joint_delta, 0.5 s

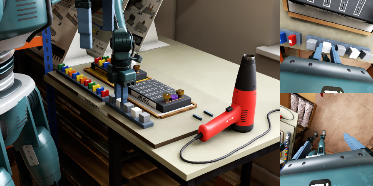R joints -20 134 32 103 -49 86 -148, 405 -299 1249, 0 0 -100, 0 -100 0, 110. L joints 55 73 -102 126 52 -62 114, 260 299 832, -1 1 -100, 77 -63 -2, 25. Torso joints 485. Base. Camera 701 -1093 1491, -24 89 -40, 96 26 1

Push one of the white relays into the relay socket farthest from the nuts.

L522532519534533473480475 B500500500
